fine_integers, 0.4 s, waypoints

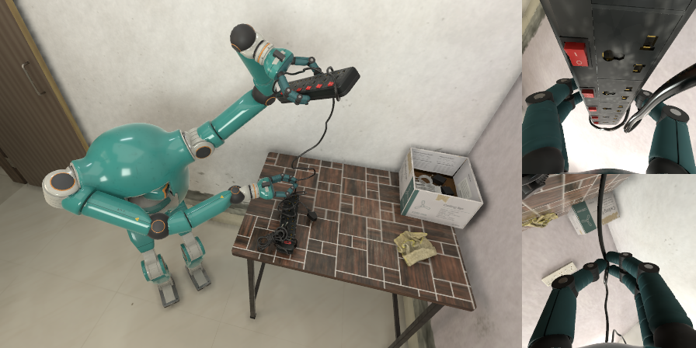R 348 514 167, 28 96 3, -91 26 32, 0, tips 0 -12 146, 12 4 146, -12 5 148. L 425 480 617, 79 48 -39, -26 83 49, 62, tips 0 38 145, 12 -40 146, -12 -40 147. Camera 977 -9 972, -63 37 -68, 51 86 0
34830,51364,16678,-7840,14988,12539,0,0,-1189,14578,1151,404,14645,-1152,549,14770,42501,48025,61681,177,20479,7098,6157,0,3848,14514,1151,-4013,14635,-1152,-4025,14652

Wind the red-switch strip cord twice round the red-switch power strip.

36756,51309,18570,-8609,14770,11457,0,0,1756,12845,1152,-1697,13383,-1152,-2020,13295,41755,52492,64664,117,20497,6932,4671,0,829,13647,1151,-1487,14131,-1151,-1537,14171
